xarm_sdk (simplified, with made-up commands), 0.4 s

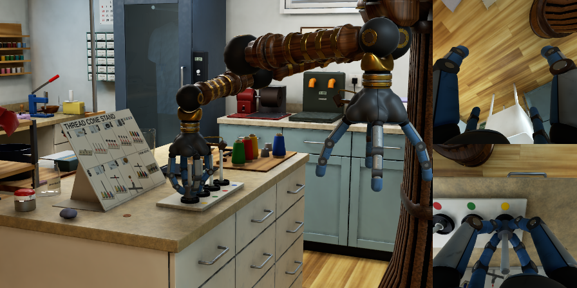R 661 264 919, 0 0 -100, 84 54 0, 28, tips 0 -22 179, 23 0 179, 0 26 179, -25 0 178. L 150 747 1098, 0 0 -100, 0 -100 0, 195, tips 0 110 179, 110 0 179, 0 -110 179, -110 0 179. Base. Camera 248 2052 1376, 18 -97 -17, -98 -18 0
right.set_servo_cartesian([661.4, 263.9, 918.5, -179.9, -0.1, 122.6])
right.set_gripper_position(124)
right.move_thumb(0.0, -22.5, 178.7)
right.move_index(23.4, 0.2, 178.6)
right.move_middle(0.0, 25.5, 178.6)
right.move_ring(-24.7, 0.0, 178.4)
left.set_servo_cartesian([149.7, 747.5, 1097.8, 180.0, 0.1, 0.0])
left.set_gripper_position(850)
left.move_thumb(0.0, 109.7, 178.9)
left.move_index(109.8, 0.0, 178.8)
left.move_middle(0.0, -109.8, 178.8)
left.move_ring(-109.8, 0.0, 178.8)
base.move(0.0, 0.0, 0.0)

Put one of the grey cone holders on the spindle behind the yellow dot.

right.set_servo_cartesian([661.3, 263.5, 918.6, -180.0, -0.2, 122.6])
right.set_gripper_position(146)
right.move_thumb(0.0, -25.7, 179.3)
right.move_index(25.6, 0.3, 178.9)
right.move_middle(0.1, 28.6, 179.0)
right.move_ring(-27.9, -0.1, 178.9)
left.set_servo_cartesian([149.8, 747.4, 1097.8, 180.0, 0.1, 0.0])
base.move(-0.1, -0.1, 0.0)
